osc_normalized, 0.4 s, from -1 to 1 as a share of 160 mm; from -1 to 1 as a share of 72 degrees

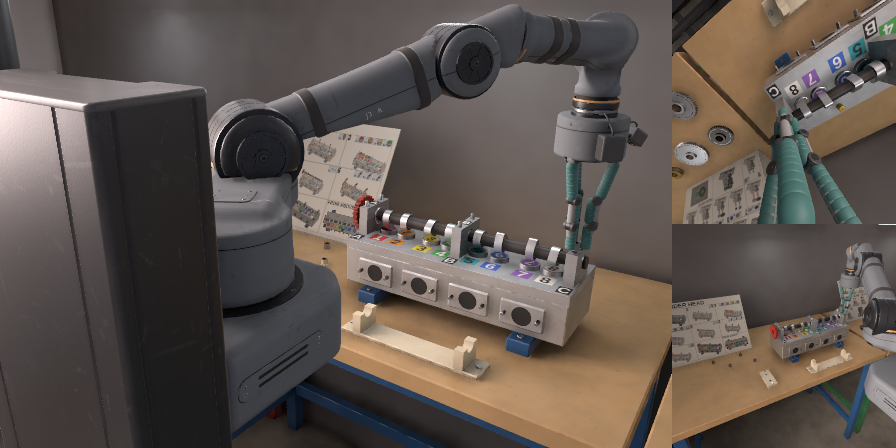R 612 -205 1012, 0 0 -100, -17 99 0, 12. Base. Camera -321 -418 1359, 76 56 -34, 59 -81 0

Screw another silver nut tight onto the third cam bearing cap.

[0.000, 0.000, 0.000, -0.002, 0.002, -0.539, 0.58, 0.000, 0.000, 0.000]
